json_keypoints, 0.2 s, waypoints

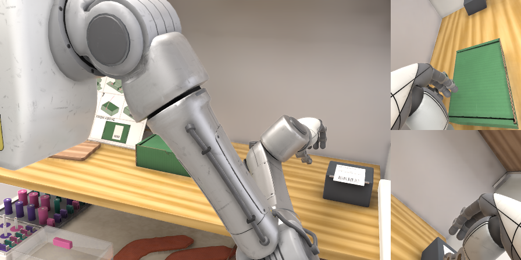R 644 -379 150, 59 -16 -79, 80 4 59, 30, tips 15 28 134, 25 74 136, 7 74 135, -12 74 132. L 703 149 148, -8 11 -99, -57 81 14, 91, tips 10 3 133, 25 -104 135, 6 -105 135, -12 -105 132. Base. Camera -403 -583 540, 85 43 -31, 46 -89 3
{"right": {"points": [573.6, -359.6, 245.4, 624.5, -379.7, 135.8, 664.4, -377.6, 165.1], "thumb": [14.9, 28.1, 133.8], "index": [24.7, 73.8, 135.7], "middle": [6.6, 74.0, 134.9], "ring": [-11.7, 74.3, 131.6]}, "left": {"points": [712.8, 135.5, 267.3, 671.2, 193.9, 156.1, 735.1, 104.1, 140.8], "thumb": [9.9, 2.8, 133.3], "index": [25.1, -104.5, 135.1], "middle": [6.4, -104.9, 135.4], "ring": [-11.5, -104.8, 131.5]}, "base": [0.0, 0.0, 0.000]}

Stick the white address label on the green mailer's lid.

{"right": {"points": [568.9, -413.7, 238.7, 621.7, -437.5, 130.7, 661.1, -434.7, 160.7], "thumb": [14.7, 27.9, 133.8], "middle": [6.6, 74.1, 135.0]}, "left": {"points": [712.7, 135.6, 267.4, 671.2, 193.8, 156.2, 735.0, 104.2, 140.9], "thumb": [10.4, 2.8, 133.4], "index": [25.1, -104.6, 135.1], "middle": [6.4, -104.4, 134.6], "ring": [-11.5, -104.7, 131.5]}}
